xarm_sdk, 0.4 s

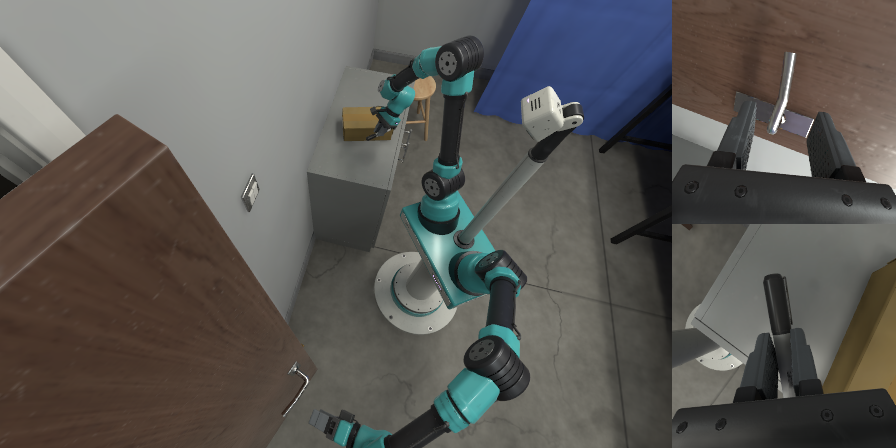R 142 -566 174, 49 9 -87, 19 -98 0, 16. L 765 403 243, 70 -67 -27, 23 -15 96, 50. Camera 705 349 1320, -17 -42 -89, -94 35 1
right.set_servo_cartesian([142.0, -566.4, 173.7, 179.7, -29.9, 11.2])
right.set_gripper_position(142)
left.set_servo_cartesian([765.0, 402.6, 242.8, 105.7, 2.5, 47.0])
left.set_gripper_position(451)

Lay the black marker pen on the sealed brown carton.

right.set_servo_cartesian([115.9, -670.2, 174.1, 179.5, -29.8, -17.6])
right.set_gripper_position(8)
left.set_servo_cartesian([765.1, 402.2, 242.9, 105.8, 2.5, 47.0])
